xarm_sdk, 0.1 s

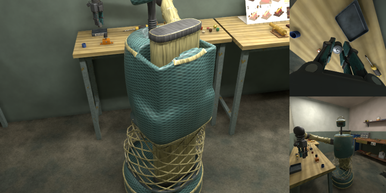R 798 -49 969, -1 0 -100, 19 -98 0, 26. Base. Camera -1001 741 1631, 69 -44 -57, -57 -82 -6
arm.set_servo_cartesian([797.7, -48.6, 968.9, -179.9, 0.4, 10.7])
arm.set_gripper_position(195)
base.move(0.0, 0.0, 0.0)

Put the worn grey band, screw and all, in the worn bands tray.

arm.set_servo_cartesian([848.2, -60.0, 955.9, -180.3, -0.2, 4.2])
arm.set_gripper_position(150)
